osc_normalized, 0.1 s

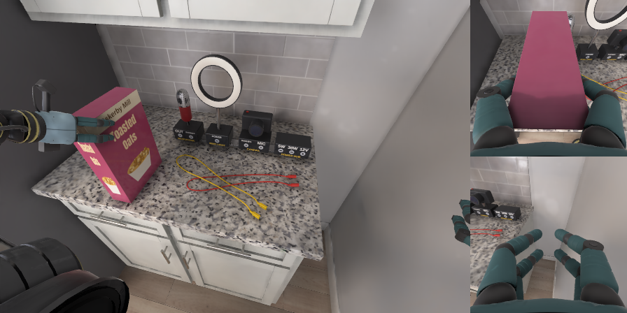R 497 -282 222, 89 31 -32, 35 -93 7, 18, tips 19 -17 131, 19 17 131, -19 17 131, -19 -17 131. L 353 542 258, 80 17 -57, 21 -98 0, 64, tips 19 40 131, 19 -40 131, -19 -40 131, -19 40 131. Base. Camera 126 37 554, 66 31 -68, 43 -90 0

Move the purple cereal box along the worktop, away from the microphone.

[0.004, 0.003, -0.001, 0.000, 0.000, 0.000, 0.68, 0.000, 0.000, 0.000, 0.000, 0.000, 0.000, 0.000, 0.000, 0.000, 0.000, 0.000, 0.000, 0.002, 0.006, 0.030, 0.006, -0.014, 0.000, 0.13, 0.000, 0.000, 0.000, 0.000, 0.000, 0.000, 0.000, 0.000, 0.000, 0.000, 0.000, 0.000, 0.000, 0.000, 0.000]
